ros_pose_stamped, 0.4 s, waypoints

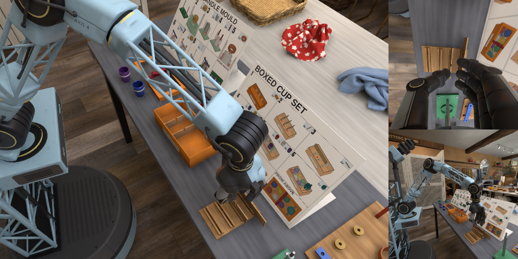R 644 -420 115, 10 2 -99, 97 24 11, 11, tips 0 -18 176, 30 16 178, 0 16 178, -30 16 178. Base. Camera 415 -714 863, 20 57 -80, 94 -33 0
pose: {position: {x: 0.6443, y: -0.4198, z: 0.1152}, orientation: {x: 0.616, y: 0.786, z: 0.039, w: 0.036}}
gripper: {position: 0.0112}
thumb: {thumb_x: 0.0000, thumb_y: -0.0180, thumb_z: 0.1756}
index: {index_x: 0.0303, index_y: 0.0163, index_z: 0.1779}
middle: {middle_x: 0.0000, middle_y: 0.0165, middle_z: 0.1776}
ring: {ring_x: -0.0303, ring_y: 0.0157, ring_z: 0.1777}
base: {forward: 0.0000, left: 0.0000, turn_left: 0.000}

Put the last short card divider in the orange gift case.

pose: {position: {x: 0.6446, y: -0.4242, z: 0.0508}, orientation: {x: 0.633, y: 0.772, z: 0.040, w: 0.035}}
thumb: {thumb_x: 0.0000, thumb_y: -0.0180, thumb_z: 0.1757}
index: {index_x: 0.0303, index_y: 0.0167, index_z: 0.1780}
middle: {middle_x: 0.0000, middle_y: 0.0166, middle_z: 0.1776}
ring: {ring_x: -0.0303, ring_y: 0.0159, ring_z: 0.1778}
base: {forward: 0.0001, left: 0.0000, turn_left: 0.000}
